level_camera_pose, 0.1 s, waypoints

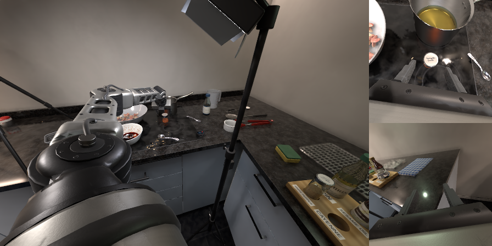R 473 346 -444, 75 31 58, 61 0 -79, 62. L -140 380 748, -2 82 57, 100 0 3, 72. Base. Head 55 32. Camera 477, 0 53 85, 100 0 0
R618587139575531558561500421062 L465595437498582557600500503072 B500500500 E500500

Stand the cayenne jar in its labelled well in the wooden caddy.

L465596438498582557600500502072 E499500
